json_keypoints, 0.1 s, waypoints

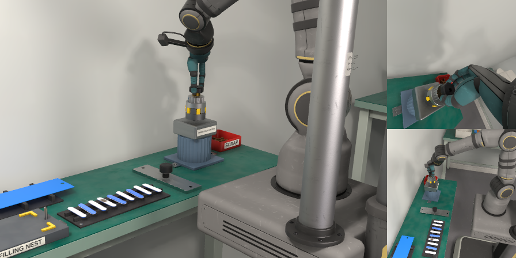R 468 -82 987, -1 1 -100, 60 -80 -1, 27, tips 14 19 104, 20 58 106, 5 59 106. Base. Camera -483 821 1264, 70 -66 -28, -68 -73 3
{"arm": {"points": [469.5, -83.2, 1107.4, 454.3, -63.0, 987.8, 482.7, -100.4, 987.0], "thumb": [13.6, 18.9, 104.3], "index": [20.3, 58.1, 105.6], "middle": [4.5, 58.7, 105.6]}, "base": [0.0, 0.0, 0.000]}

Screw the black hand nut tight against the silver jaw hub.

{"arm": {"points": [469.5, -82.8, 1108.3, 467.9, -66.9, 988.2, 469.1, -100.0, 988.3], "thumb": [15.3, 38.9, 98.4], "index": [18.4, 46.1, 102.4], "middle": [4.5, 46.8, 101.3]}, "base": [-0.1, 0.2, 0.000]}
